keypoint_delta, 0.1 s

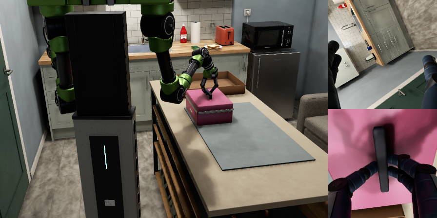R 252 671 1904, -7 100 -1, -98 -7 -17, 9, tips 0 -13 144, 12 13 146, -12 13 147. L -580 521 1964, 14 45 88, -47 82 -34, 126, tips 0 75 145, 12 -74 147, -12 -74 147. Base. Camera 827, -1 38 93, 100 2 0

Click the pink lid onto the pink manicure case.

R501505499489499500507500503t500526486i500476488m500474487 L500500500500500500500500499 B500500500
